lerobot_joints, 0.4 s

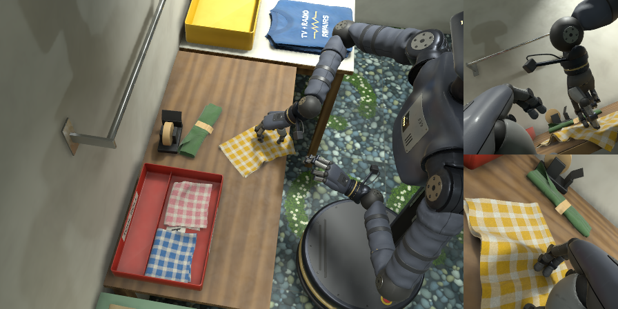R joints 50 46 -85 116 17 -75 86, 473 -161 795, 0 0 -100, 99 -11 0, 46, tips 15 16 124, 24 76 125, 6 77 125, -10 40 66, -21 39 60. L joints 9 26 -90 103 -96 -70 117, 333 -44 831, 80 -41 -44, -47 3 -88, 56, tips 15 -11 124, 24 -83 125, 7 -83 125, -10 -40 66, -22 -39 59. Torso joints 708. Base. Camera 555 765 2099, 3 -54 -84, -99 -11 3
{"right_j1.pos": 49.9, "right_j2.pos": 45.9, "right_j3.pos": -85.3, "right_j4.pos": 115.7, "right_j5.pos": 16.9, "right_j6.pos": -75.4, "right_j7.pos": 86.4, "right_grip.pos": 47, "right_thumb_x.pos": 15.0, "right_thumb_y.pos": 16.0, "right_thumb_z.pos": 124.1, "right_index_x.pos": 24.2, "right_index_y.pos": 76.2, "right_index_z.pos": 125.1, "right_middle_x.pos": 6.0, "right_middle_y.pos": 76.9, "right_middle_z.pos": 125.1, "right_ring_x.pos": -9.6, "right_ring_y.pos": 39.8, "right_ring_z.pos": 65.8, "right_little_x.pos": -21.4, "right_little_y.pos": 38.6, "right_little_z.pos": 59.8, "left_j1.pos": 9.2, "left_j2.pos": 25.9, "left_j3.pos": -89.7, "left_j4.pos": 103.4, "left_j5.pos": -96.2, "left_j6.pos": -70.4, "left_j7.pos": 117.2, "left_grip.pos": 59, "left_thumb_x.pos": 15.1, "left_thumb_y.pos": -11.2, "left_thumb_z.pos": 124.1, "left_index_x.pos": 24.0, "left_index_y.pos": -82.5, "left_index_z.pos": 125.2, "left_middle_x.pos": 6.6, "left_middle_y.pos": -82.7, "left_middle_z.pos": 125.2, "left_ring_x.pos": -9.9, "left_ring_y.pos": -40.1, "left_ring_z.pos": 66.1, "left_little_x.pos": -21.6, "left_little_y.pos": -39.2, "left_little_z.pos": 59.1, "t1.pos": 708.3, "forward.pos": 0.0, "left.pos": 0.0, "turn_left.pos": 0.0}

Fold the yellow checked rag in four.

{"right_j1.pos": 47.3, "right_j2.pos": 41.4, "right_j3.pos": -83.5, "right_j4.pos": 115.5, "right_j5.pos": 15.5, "right_j6.pos": -86.5, "right_j7.pos": 95.2, "right_grip.pos": 48, "right_thumb_x.pos": 14.6, "right_thumb_y.pos": 15.6, "right_thumb_z.pos": 124.3, "right_index_x.pos": 24.0, "right_index_y.pos": 77.3, "right_index_z.pos": 125.1, "right_middle_x.pos": 5.9, "right_middle_y.pos": 76.2, "right_middle_z.pos": 125.6, "right_ring_x.pos": -9.7, "right_ring_y.pos": 39.8, "right_ring_z.pos": 65.7, "right_little_x.pos": -21.3, "right_little_y.pos": 38.6, "right_little_z.pos": 59.8, "left_j1.pos": 9.2, "left_j2.pos": 25.8, "left_j3.pos": -89.6, "left_j4.pos": 103.4, "left_j5.pos": -96.2, "left_j6.pos": -70.4, "left_j7.pos": 117.2, "left_grip.pos": 59, "left_thumb_x.pos": 14.7, "left_thumb_y.pos": -11.5, "left_thumb_z.pos": 124.1, "left_index_x.pos": 24.0, "left_index_y.pos": -82.7, "left_index_z.pos": 125.2, "left_middle_x.pos": 6.6, "left_middle_y.pos": -82.2, "left_middle_z.pos": 125.2, "left_ring_x.pos": -9.9, "left_ring_y.pos": -40.1, "left_ring_z.pos": 66.2, "left_little_x.pos": -21.0, "left_little_y.pos": -39.5, "left_little_z.pos": 58.3, "t1.pos": 708.1, "forward.pos": -0.1, "left.pos": 0.0, "turn_left.pos": 0.0}
